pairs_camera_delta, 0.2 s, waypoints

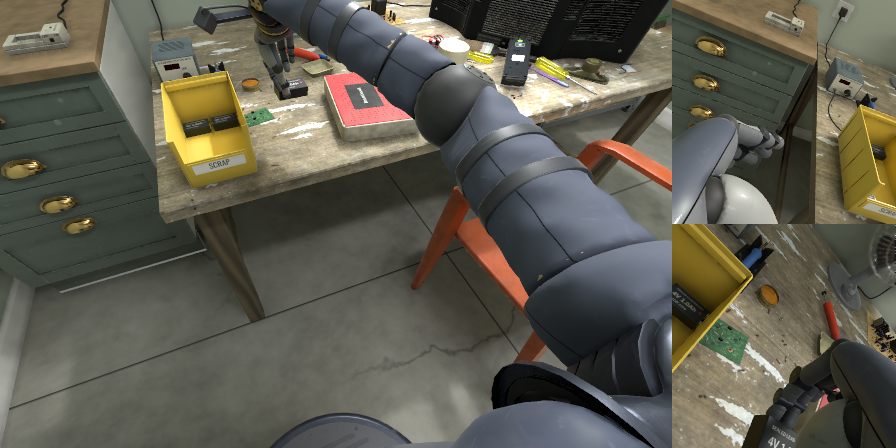R -115 -293 656, 15 57 81, -36 -73 58, 28, tips 14 8 125, 21 51 123, 7 51 122, -12 90 122, -28 92 108. L -443 -56 379, 60 -8 79, 72 49 -49, 96, tips 15 12 123, 21 -106 124, 4 -106 125, -13 -107 122, -28 -104 102. Camera 487, 0 -63 -78

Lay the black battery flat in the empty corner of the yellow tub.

R: position x=-45 y=+6 z=-25 rotation rx=+0.0 ry=+0.4 rz=-0.3 grip=-15 thumb thumb_x=+0 thumb_y=+25 thumb_z=-2 index index_x=-1 index_y=-9 index_z=-4 middle middle_x=-2 middle_y=-10 middle_z=-6 ring ring_x=+0 ring_y=+1 ring_z=+0 little little_x=+0 little_y=+0 little_z=+0 | L: position x=+0 y=+0 z=+0
